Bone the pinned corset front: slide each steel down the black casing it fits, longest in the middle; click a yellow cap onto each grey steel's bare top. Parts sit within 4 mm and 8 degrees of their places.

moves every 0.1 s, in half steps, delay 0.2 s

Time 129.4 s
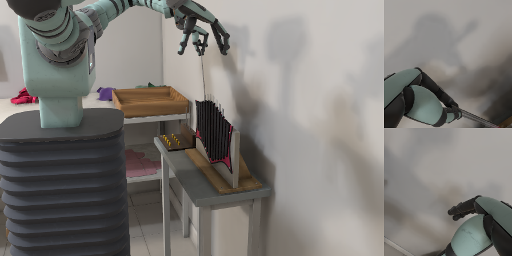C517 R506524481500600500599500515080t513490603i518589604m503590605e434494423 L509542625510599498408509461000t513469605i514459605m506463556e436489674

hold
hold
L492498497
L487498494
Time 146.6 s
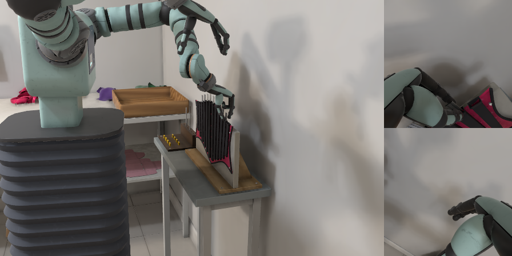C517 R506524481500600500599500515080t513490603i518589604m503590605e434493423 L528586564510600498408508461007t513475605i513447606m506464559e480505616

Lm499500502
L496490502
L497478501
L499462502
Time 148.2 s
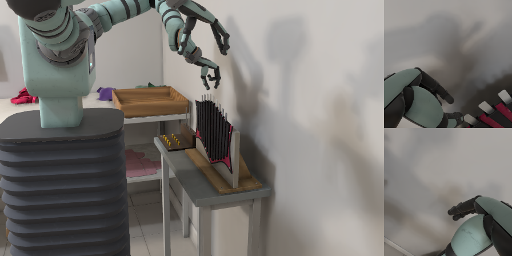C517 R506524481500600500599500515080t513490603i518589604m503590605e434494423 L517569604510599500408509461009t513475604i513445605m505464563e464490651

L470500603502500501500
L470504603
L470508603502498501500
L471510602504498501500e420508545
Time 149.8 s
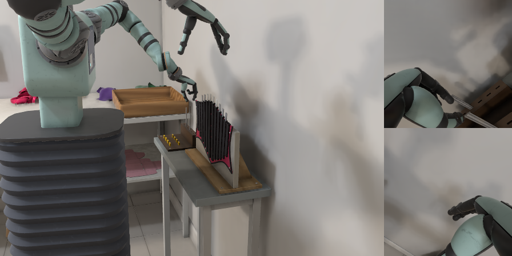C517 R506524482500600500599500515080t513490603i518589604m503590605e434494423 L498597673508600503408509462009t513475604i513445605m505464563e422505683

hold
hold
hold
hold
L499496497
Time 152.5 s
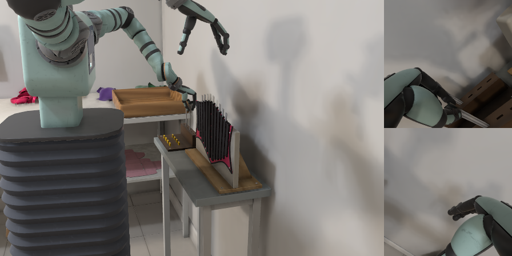C517 R506524481500600500599500515080t513490603i518589604m503590605e434494423 L498608673508600503408509462000t512469604i514452605m505464563e427511683

Lt500501500i500504500
Lt501497499i501503499m500500499
L497496501t501495498i501504498m501500497
L497488501t501492498i501504498
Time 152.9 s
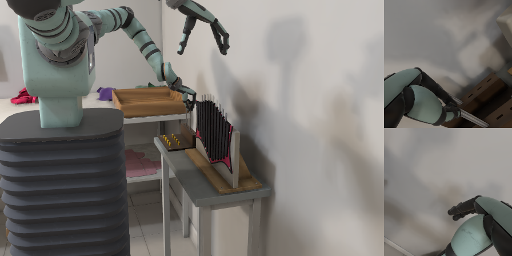C517 R506524481500600500599500515080t513490603i518589604m503590605e434493423 L498607672508600503408509462000t512468605i514455606m505464563e427511683

L498474499i500505498m500500497
L498454499m500500497
L497434498t500495498i501506498
L498416499m500500497
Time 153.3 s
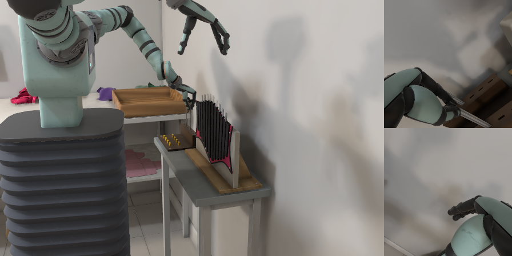C517 R506524482500600500599500515080t513490603i518589604m503590605e434494423 L498604673508600503408509461000t513466604i514455605m505463559e425508683

L498404499
L498400499
L498400499502500501500
L499400494
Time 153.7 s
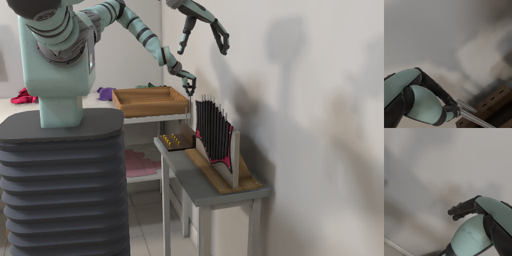C517 R506524481500600500599500515080t513490603i518589604m503590605e434493423 L498585673509600503408509461000t512466604i514455605m505463556e415499683

L501400488500500500500
L504404476498500499500
L507412461497500501500
L510426444496500499500e510478492
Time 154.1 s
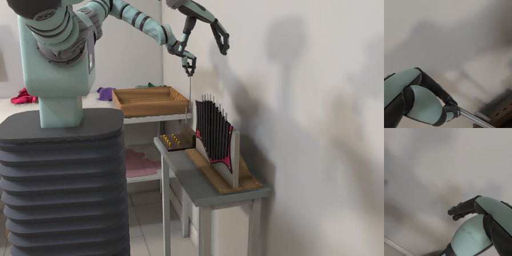C517 R506524481500600500599500515080t513490603i518589604m503590605e434493423 L498566671509600504408510462000t512466604i514456605m505463556e408495683

L514442430496500499500
L518460418496500499500
L518476410494500498500
L518486410494500498500
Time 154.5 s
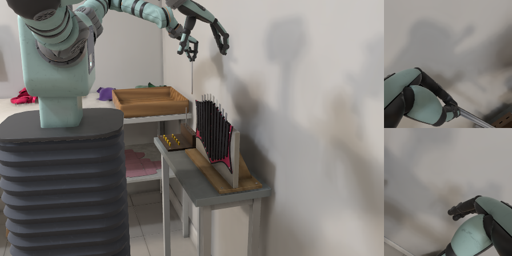C517 R506524481500600500599500515080t513490603i518589604m503590605e434493423 L501550657509600501408509461000t512466604i514456605m505463556e412490681

L518494415494500498500
L513500429494500498500
L508502447
L503506471
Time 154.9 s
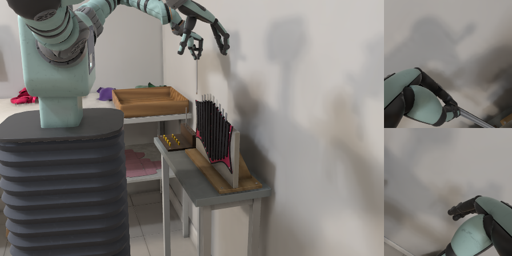C517 R506524481500600500599500515080t513490603i518589604m503590605e434493423 L505548640510599497408508461000t512466604i514456605m505463556e422486678

L501510488498502499500e513492492
Le505496496
L497500501
hold
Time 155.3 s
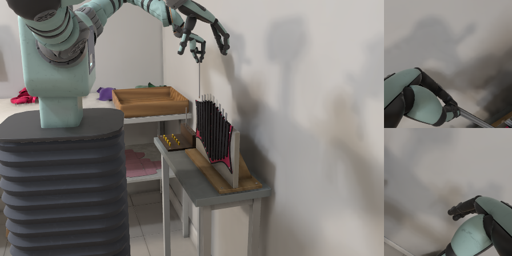C517 R506524481500600500599500515080t513490603i518589604m503590605e434494423 L507550632511599495408508461000t512466604i514456605m505463556e429484675

L497498501
hold
Lt502494499
hold
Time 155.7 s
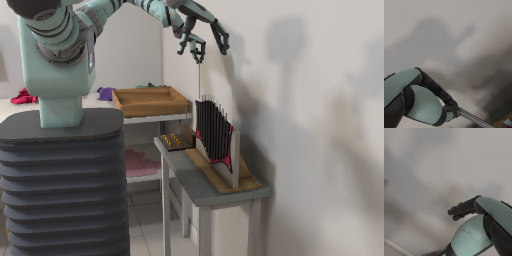C517 R506524481500600500599500515080t513490603i518589604m503590605e434493423 L507550632511599495408508461000t512466604i514456605m505463556e429484675

hold
hold
hold
L494498498
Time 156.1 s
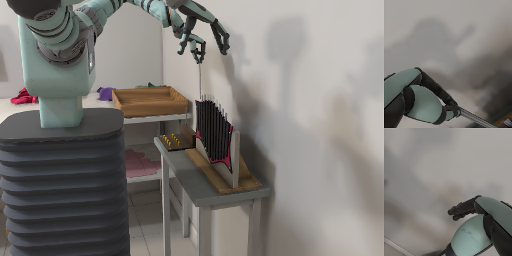C517 R506524481500600500599500515080t513490603i518589604m503590605e434493423 L507550632511599495408508461000t513466605i514455605m505463556e429484675

L491500496
L492504497
L496510499
L498514499
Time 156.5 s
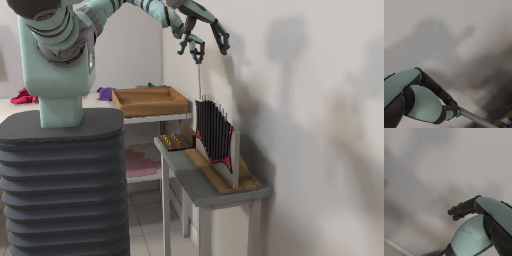C517 R506524481500600500599500515080t513490603i518589604m503590605e434493423 L506551632511599495408508461000t513466605i514455605m505463556e429484675

L498516499
L498516499
L498512499
hold
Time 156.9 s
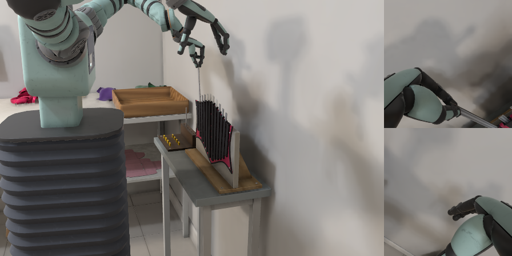C517 R506524481500600500599500515080t513490603i518589604m503590605e434493423 L506554631511599495408508461000t513466605i514455605m505463556e430485675

hold
hold
L500510500
L502524501
L503542499
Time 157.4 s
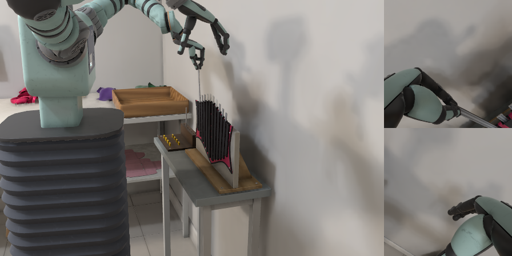C517 R506524481500600500599500515080t513490603i518589604m503590605e434493423 L506556631511599495408508461000t513466605i514455605m505463556e432486675

L504558498
L502576497
L500586493e546540490
L498578492e540536491
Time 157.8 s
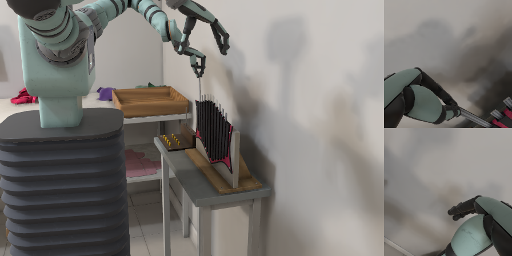C517 R506524481500600500599500515080t513490603i518589604m503590605e434493423 L507567631511599495408508461000t513466605i514455605m505463556e438492674

L499562494
L498542496
L498524499
L497510501
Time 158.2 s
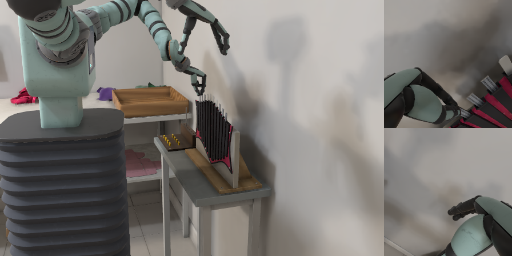C517 R506524481500600500599500515080t513490603i518589604m503590605e434494423 L508584629511599495408508461000t513466605i514455605m505463556e446500672

hold
hold
Lt500496498i500504499
Lt500498500i500501500
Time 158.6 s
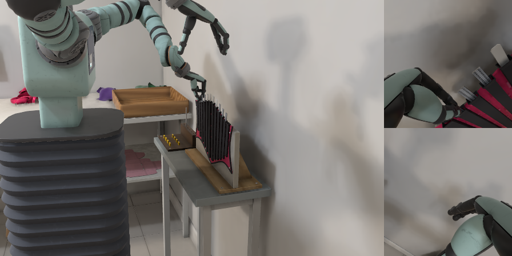C517 R506524481500600500599500515080t513490603i518589604m503590605e434494423 L507586629511599495408508461000t513466605i514455606m505463556e446501672

Lt500501500i500499500
Lt500501500
Lt500502500i500498500
Lt501503500i500497500
Lt500507500i499494500m500500501
Lt500508500i499493500m500501503
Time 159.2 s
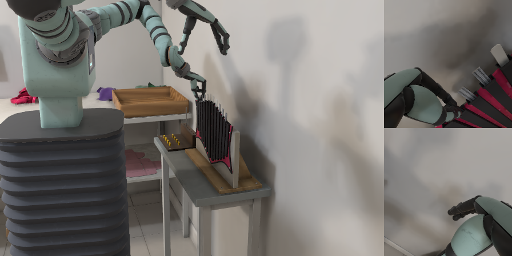C517 R506524481500600500599500515080t513490603i518589604m503590605e434494423 L507586629511599495408508461000t513468605i514454606m505463556e446501672

Li499494500
Lm500501503
Lm500500502
Lm500500502
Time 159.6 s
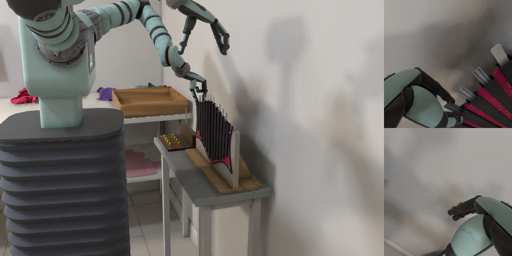C517 R506524481500600500599500515080t513490603i518589604m503590605e434494423 L507586629511599495408508461008t513476605i513446605m505465559e446501672

L498494499m500500502
L499484502
L498470503m500499501
L498456511m500499501
L498448520
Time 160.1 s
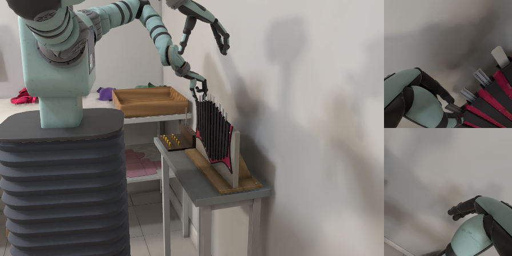C517 R506524481500600500599500515080t513490603i518589604m503590605e434494423 L508584630511599495408508461009t513476605i513446605m505465561e445499673

L501456544502500501500
L504472571504500501500e454484517
L508486591504500501500e454492517
L510496602504500501500e453500519
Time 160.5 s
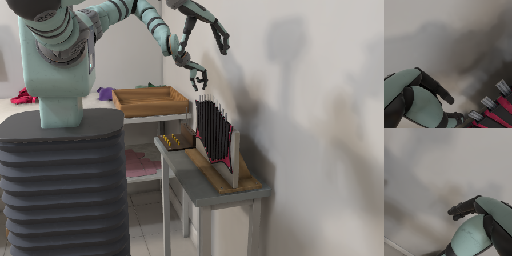C517 R506524481500600500599500515080t513490603i518589604m503590605e434494423 L508575637511599496408508461009t513476605i513446605m505464562e436494676

L509506606504498501500e463506515
L509514606506498502500
L510524602506500502500
L507536595504500501500
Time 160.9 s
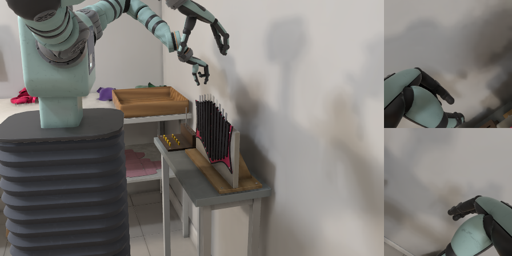C517 R506524481500600500599500515080t513490603i518589604m503590605e434494423 L510575659510600499408509461009t513476605i513446605m505464562e427495679

L507554585504500501500
L507570571
L505580549503500499500
L502580528
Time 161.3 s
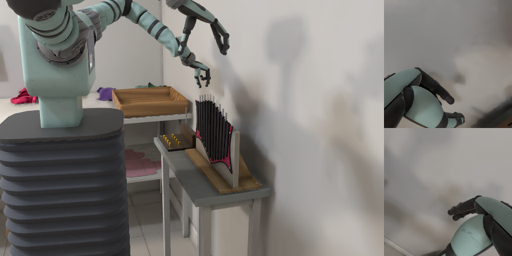C517 R506524481500600500599500515080t513490603i518589604m503590605e434494423 L513586680508600502408508462009t513476605i513446605m505464562e430501680

L499562512e524540497
L497538501
L497516498
L498502496
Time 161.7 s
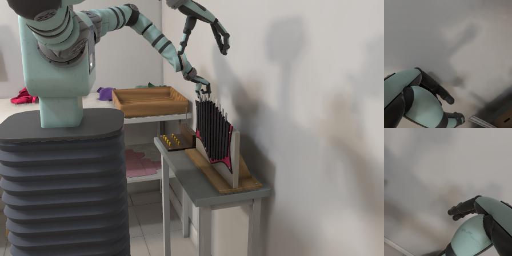C517 R506524482500600500599500515080t513490603i518589604m503590605e434494423 L513601686508600503408509462009t513476605i513446605m505464562e434510680

hold
L498498499
hold
L500506500
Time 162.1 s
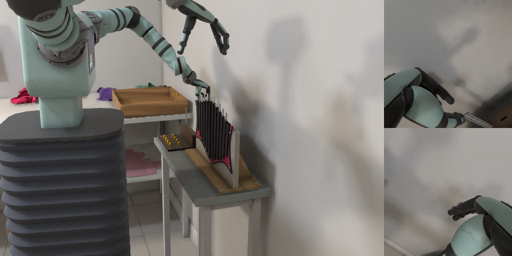C517 R506524481500600500599500515080t513490603i518589604m503590605e434494423 L513603685508600503408509462009t513476605i513446605m505464562e434511680

L498518499
L498528499
L498532499
L497528501
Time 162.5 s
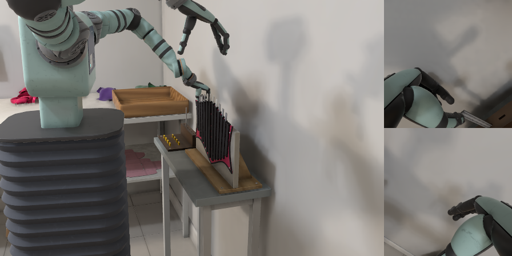C517 R506524481500600500599500515080t513490603i518589604m503590605e434494423 L513607685508600503408509462009t513476605i513446605m505464562e436514680

L498522499
hold
L498500499
hold
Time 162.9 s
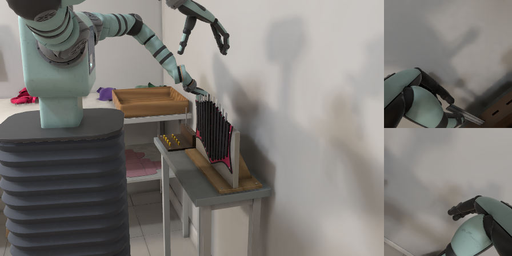C517 R506524482500600500599500515080t513490603i518589604m503590605e434494423 L513612685508600503408509462009t513476605i513446605m505464562e437518680

Lt500495500i500503500
Lt500493500i501505500
Li501506500
Lt500493500i501506500
Lt500494500i500506500
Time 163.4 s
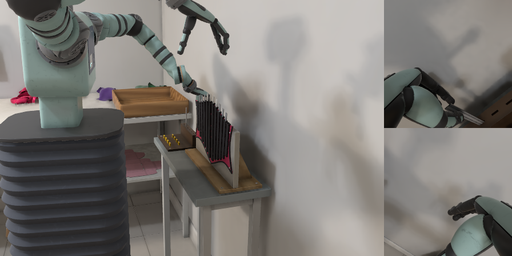C517 R506524481500600500599500515080t513490603i518589604m503590605e434494423 L513613685508600503408509462003t513472605i513449606m505464562e436518680

Lt500494500i500506500
Lt500497499i500503499
Lt500493497i501505497m500500499
L498496499m500500497
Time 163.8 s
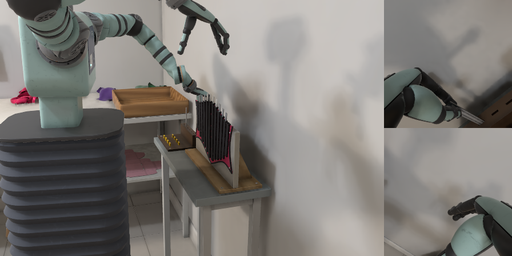C517 R506524481500600500599500515080t513490603i518589604m503590605e434494423 L513613685508600503408509462000t513467606i514454606m505464562e436518680

L498486499t501490497i501507497
L497470501t501491498i501507498m500500497
L497446501t501492498m500500497
L498424499
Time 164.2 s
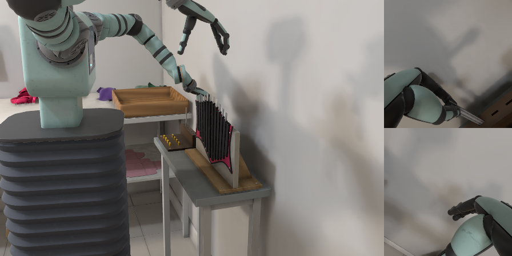C517 R506524482500600500599500515080t513490603i518589604m503590605e434494423 L513611685508600503408509462000t513465605i514455605m505464559e436516680

L499406497e481434499
L499396494502500501500e475430497
L499392487e467440499
L499392480
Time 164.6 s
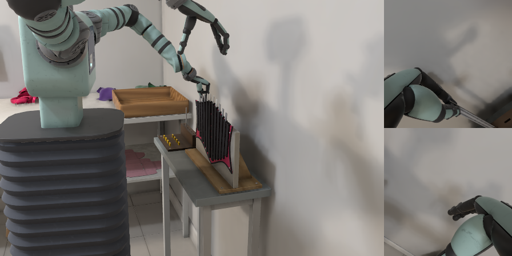C517 R506524481500600500599500515080t513490603i518589604m503590605e434493423 L513594685509600504408509462000t513465605i514455606m505463557e431503680

L503394471
L504398459m500499499
L506406446502500501500
L507414434
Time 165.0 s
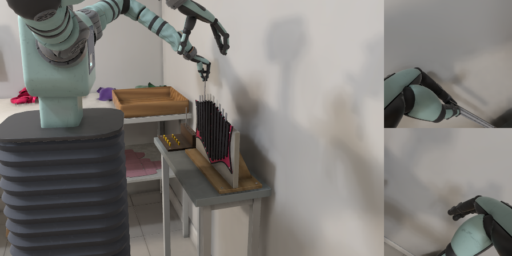C517 R506524481500600500599500515080t513490603i518589604m503590605e434494423 L514573681509600504408510462000t513465605i514455606m505464557e425495680

L510422422502500501500
L511434413502500501500
L512446406502500501500e535462473
L511458400502500501500
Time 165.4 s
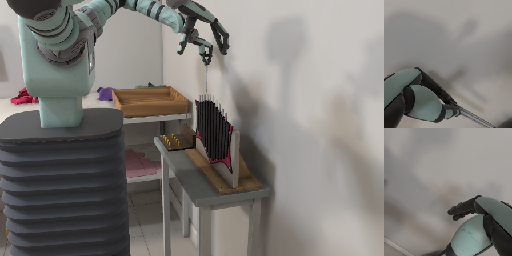C517 R506524481500600500599500515080t513490603i518589604m503590605e434494423 L516553665508599506408510462000t513465605i514455606m505463556e425487677

L513468397502500501500
L512476394503500502500
L512484394
L512490394
